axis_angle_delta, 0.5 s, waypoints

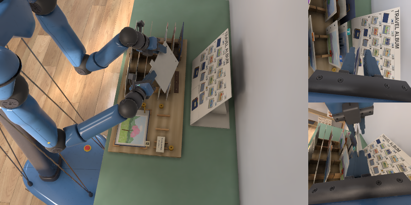R 508 104 290, 39 91 -15, 81 -26 53, 2. L 541 235 305, 59 37 -72, 81 -27 53, 24. Base. Camera 545 -805 1399, -2 57 -82, 100 4 0

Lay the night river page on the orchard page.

right position: -1.5 -4.8 0.0; rotation: 0.71 -0.51 -0.49 0.1; gripper: 0.0
left position: -1.0 3.6 2.3; rotation: 0.52 0.18 0.84 0.6
base: 0.0 0.0 0.0
